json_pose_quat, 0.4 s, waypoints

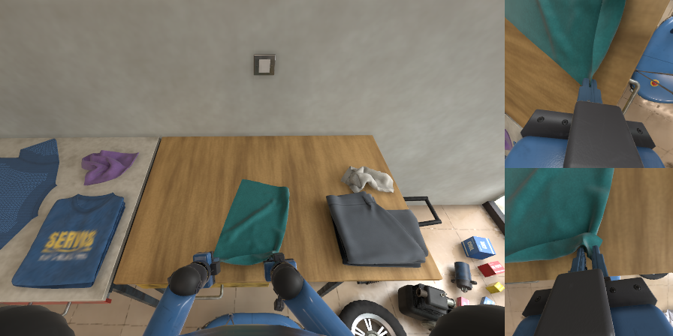R 334 -80 836, 47 4 -88, 8 -100 0, 15. L 335 131 837, 47 -16 -87, -88 -11 -46, 2. Base. Head 0 52. Camera 105 0 1652, 62 0 -78, 0 -100 0
{"right": {"position": [0.334, -0.080, 0.836], "rotation": [0.011, -0.969, -0.041, -0.243], "gripper": 0.015}, "left": {"position": [0.335, 0.131, 0.837], "rotation": [0.104, -0.708, 0.658, -0.235], "gripper": 0.002}, "base": [0.000, 0.000, 0.000], "head": [-0.001, 0.902]}

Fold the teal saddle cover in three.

{"right": {"position": [0.334, -0.086, 0.836], "rotation": [0.012, -0.970, -0.041, -0.239], "gripper": 0.048}, "left": {"rotation": [0.103, -0.707, 0.659, -0.234], "gripper": 0.000}, "base": [0.000, -0.001, 0.000], "head": [-0.003, 0.903]}
